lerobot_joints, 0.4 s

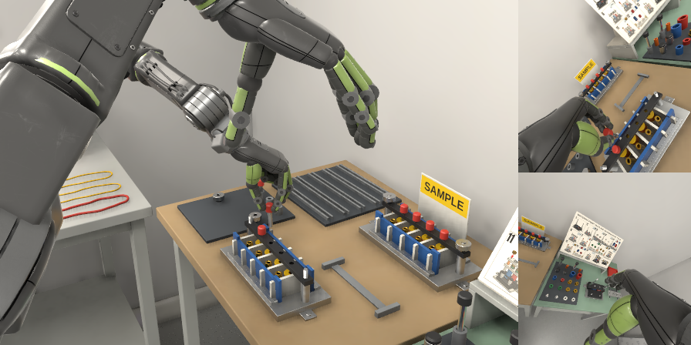R joints 133 50 -83 102 -84 101 -127, 424 -220 1335, 0 0 -100, 100 0 0, 96, tips 15 -12 123, 21 106 124, 4 106 125, -13 107 122, -28 104 102. L joints 104 70 -114 128 51 -62 71, 446 271 994, 1 0 -100, -100 -2 -1, 8, tips 15 -34 125, 24 -56 126, 6 -58 125, -10 -43 58, -22 -41 53. Torso joints 464. Base. Camera 345 -737 1542, 7 90 -43, 99 -10 -3
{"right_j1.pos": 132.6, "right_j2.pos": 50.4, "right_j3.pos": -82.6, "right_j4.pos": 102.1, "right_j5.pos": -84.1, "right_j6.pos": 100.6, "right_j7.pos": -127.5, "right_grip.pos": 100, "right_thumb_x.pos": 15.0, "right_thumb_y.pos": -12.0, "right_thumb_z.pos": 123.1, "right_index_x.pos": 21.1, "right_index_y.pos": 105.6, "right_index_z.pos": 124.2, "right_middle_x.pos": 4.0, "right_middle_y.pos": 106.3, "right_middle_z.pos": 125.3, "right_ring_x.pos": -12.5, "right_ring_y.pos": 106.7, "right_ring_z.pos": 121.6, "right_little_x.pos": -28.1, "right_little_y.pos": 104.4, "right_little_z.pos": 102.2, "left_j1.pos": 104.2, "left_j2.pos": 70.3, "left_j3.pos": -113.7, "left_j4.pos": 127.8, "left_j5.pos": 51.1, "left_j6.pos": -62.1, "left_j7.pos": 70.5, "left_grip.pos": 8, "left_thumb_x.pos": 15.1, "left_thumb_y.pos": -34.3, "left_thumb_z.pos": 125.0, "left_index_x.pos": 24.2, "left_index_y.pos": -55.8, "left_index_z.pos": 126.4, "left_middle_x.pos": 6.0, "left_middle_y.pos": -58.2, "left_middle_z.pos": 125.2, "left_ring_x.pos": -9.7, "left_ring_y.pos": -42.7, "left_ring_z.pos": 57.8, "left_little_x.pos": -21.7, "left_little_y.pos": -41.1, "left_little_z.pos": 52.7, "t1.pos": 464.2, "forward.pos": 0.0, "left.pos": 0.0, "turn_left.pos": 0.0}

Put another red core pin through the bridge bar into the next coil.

{"right_j1.pos": 132.6, "right_j2.pos": 50.4, "right_j3.pos": -82.6, "right_j4.pos": 102.1, "right_j5.pos": -84.0, "right_j6.pos": 100.7, "right_j7.pos": -127.5, "right_grip.pos": 100, "right_thumb_x.pos": 14.9, "right_thumb_y.pos": -12.0, "right_thumb_z.pos": 123.1, "right_index_x.pos": 21.1, "right_index_y.pos": 105.6, "right_index_z.pos": 124.3, "right_middle_x.pos": 3.9, "right_middle_y.pos": 106.3, "right_middle_z.pos": 125.3, "right_ring_x.pos": -12.6, "right_ring_y.pos": 106.7, "right_ring_z.pos": 121.6, "right_little_x.pos": -28.2, "right_little_y.pos": 104.3, "right_little_z.pos": 102.2, "left_j1.pos": 102.1, "left_j2.pos": 67.1, "left_j3.pos": -115.5, "left_j4.pos": 128.2, "left_j5.pos": 46.9, "left_j6.pos": -61.9, "left_j7.pos": 76.1, "left_grip.pos": 0, "left_thumb_x.pos": 16.7, "left_thumb_y.pos": -43.2, "left_thumb_z.pos": 122.7, "left_index_x.pos": 23.2, "left_index_y.pos": -50.5, "left_index_z.pos": 124.6, "left_middle_x.pos": 6.0, "left_middle_y.pos": -54.5, "left_middle_z.pos": 123.8, "left_ring_x.pos": -9.8, "left_ring_y.pos": -42.2, "left_ring_z.pos": 58.2, "left_little_x.pos": -21.4, "left_little_y.pos": -41.2, "left_little_z.pos": 52.7, "t1.pos": 463.7, "forward.pos": 0.2, "left.pos": 0.2, "turn_left.pos": 0.0}
